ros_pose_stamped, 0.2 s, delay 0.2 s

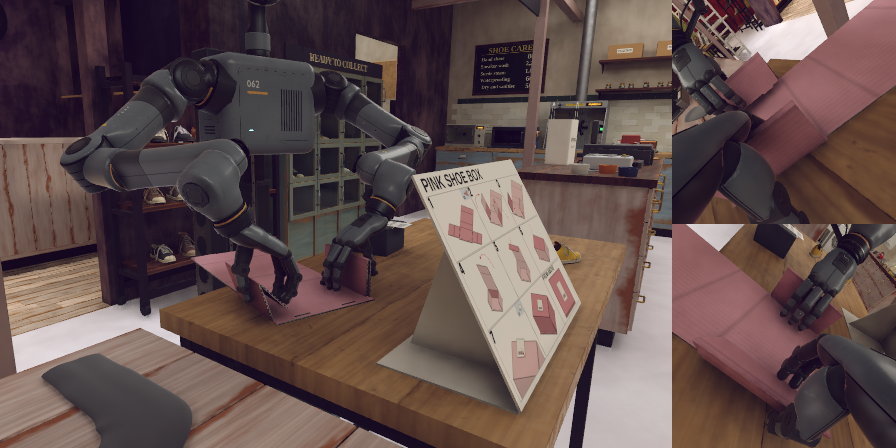R 488 -288 838, -1 -8 -100, 13 99 -8, 38, tips 17 26 123, 27 80 125, 6 81 124, -15 79 121. L 475 -57 820, 0 2 -100, 13 99 2, 96, tips 17 13 122, 29 -107 123, 6 -107 124, -18 -107 121. Base. Camera 1129 -696 1119, -72 66 -20, 67 74 1
right_pose: {position: {x: 0.4883, y: -0.2881, z: 0.8381}, orientation: {x: -0.067, y: -0.997, z: 0.038, w: 0.001}}
right_gripper: {position: 0.0382}
right_thumb: {thumb_x: 0.0173, thumb_y: 0.0261, thumb_z: 0.1227}
right_index: {index_x: 0.0266, index_y: 0.0804, index_z: 0.1247}
right_middle: {middle_x: 0.0056, middle_y: 0.0811, middle_z: 0.1240}
right_ring: {ring_x: -0.0155, ring_y: 0.0790, ring_z: 0.1209}
left_pose: {position: {x: 0.4749, y: -0.0568, z: 0.8196}, orientation: {x: 0.065, y: 0.998, z: 0.010, w: 0.001}}
left_gripper: {position: 0.0960}
left_thumb: {thumb_x: 0.0171, thumb_y: 0.0126, thumb_z: 0.1220}
left_index: {index_x: 0.0291, index_y: -0.1065, index_z: 0.1232}
left_middle: {middle_x: 0.0056, middle_y: -0.1074, middle_z: 0.1245}
left_ring: {ring_x: -0.0180, ring_y: -0.1073, ring_z: 0.1210}
base: {forward: 0.0000, left: 0.0000, turn_left: 0.000}

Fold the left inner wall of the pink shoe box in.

right_pose: {position: {x: 0.4899, y: -0.2825, z: 0.8352}, orientation: {x: -0.063, y: -0.997, z: 0.039, w: 0.003}}
right_gripper: {position: 0.0168}
right_thumb: {thumb_x: 0.0181, thumb_y: 0.0348, thumb_z: 0.1214}
right_index: {index_x: 0.0264, index_y: 0.0737, index_z: 0.1237}
right_middle: {middle_x: 0.0056, middle_y: 0.0765, middle_z: 0.1241}
right_ring: {ring_x: -0.0154, ring_y: 0.0766, ring_z: 0.1209}
left_pose: {position: {x: 0.4750, y: -0.0566, z: 0.8130}, orientation: {x: 0.064, y: 0.998, z: 0.023, w: -0.003}}
left_thumb: {thumb_x: 0.0172, thumb_y: 0.0128, thumb_z: 0.1221}
left_index: {index_x: 0.0291, index_y: -0.1067, index_z: 0.1235}
left_middle: {middle_x: 0.0056, middle_y: -0.1101, middle_z: 0.1241}
left_ring: {ring_x: -0.0176, ring_y: -0.1074, ring_z: 0.1211}
